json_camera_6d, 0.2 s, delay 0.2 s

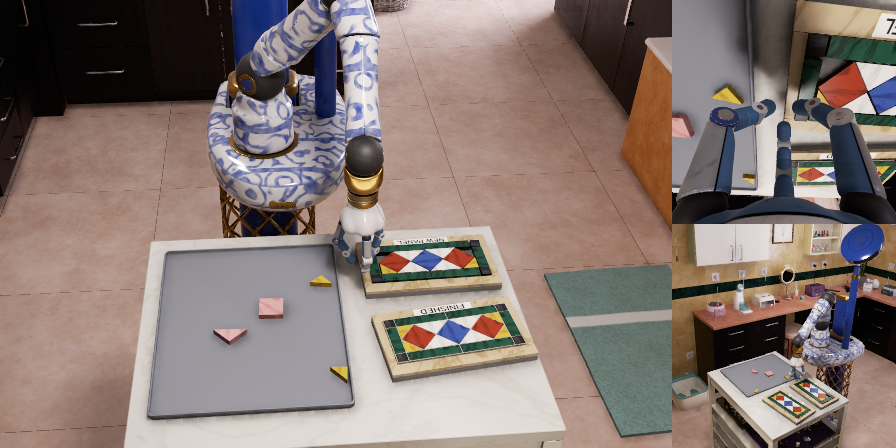R 51 73 1744, 0 79 61, 95 20 -25, 23, tips 0 -20 147, 17 10 147, -17 10 147. Base. Camera 2001, 1 -79 -61
{"arm": {"position": [0.051, 0.073, 1.744], "rotation": [0.318, -0.577, 0.752, 0.948, 0.196, -0.251], "gripper": 0.023, "thumb": [0.000, -0.020, 0.147], "index": [0.017, 0.010, 0.147], "middle": [-0.017, 0.010, 0.147]}, "base": [0.000, 0.000, 0.000]}

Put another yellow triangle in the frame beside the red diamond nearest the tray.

{"arm": {"position": [-0.025, 0.093, 1.747], "rotation": [0.540, -0.509, 0.670, 0.842, 0.333, -0.425], "gripper": 0.023, "thumb": [0.000, -0.020, 0.147], "index": [0.016, 0.010, 0.146], "middle": [-0.017, 0.009, 0.146]}, "base": [0.000, 0.000, 0.001]}
